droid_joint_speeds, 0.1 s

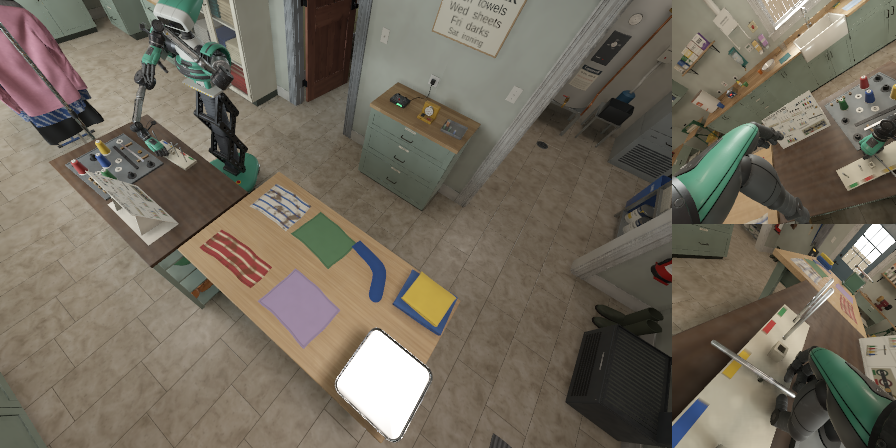R joints 57 5 -76 37 100 -55 -75, 509 32 17, -1 1 -100, 0 100 1, 9, tips 18 29 106, 18 64 107, 6 43 74, -10 40 66, -21 39 60. L joints 104 52 -52 103 80 -112 44, 424 230 600, 0 1 -100, -100 0 0, 96, tips 15 12 123, 21 -106 124, 4 -106 125, -13 -107 122, -28 -104 102. Torso joints 447. Base. Camera 1221 1647 1476, -50 -20 -84, -49 87 8

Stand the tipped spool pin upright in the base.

[0.00, 0.00, 0.00, 0.01, 0.00, 0.00, 0.00, 0.90, 0.000, 0.011, -0.004, 0.004, -0.015, -0.003, 0.000, 0.000, 0.000, 0.000, 0.000, 0.000, 0.000, 0.000, 0.000, 0.00, 0.00, 0.00, 0.00, 0.00, 0.00, 0.00, 0.00, 0.000, 0.000, 0.000, 0.000, 0.000, 0.000, 0.000, 0.000, 0.000, 0.000, 0.000, 0.000, 0.000, 0.000, 0.000, 0.000, 0.000, 0.000, 0.00]
